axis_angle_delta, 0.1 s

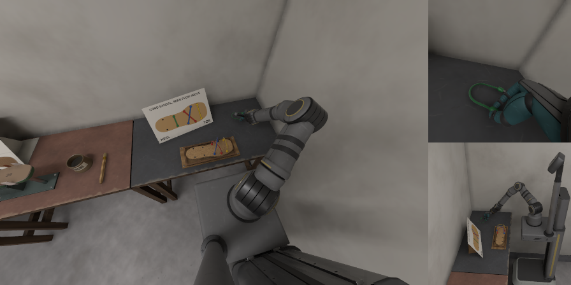R 552 -177 18, 23 26 -94, 77 -64 1, 2, tips 13 28 104, 13 48 105, 5 37 57. Base. Camera 5 142 740, 49 -12 -86, -24 -97 0

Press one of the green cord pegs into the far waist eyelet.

position: -1.9 1.1 -0.2; rotation: 0.00 0.00 1.00 8.9; gripper: 0.0; thumb: 0.1 0.6 -0.2; index: 0.1 -0.6 -0.2; middle: 0.0 0.0 0.0
base: 0.0 0.0 0.0
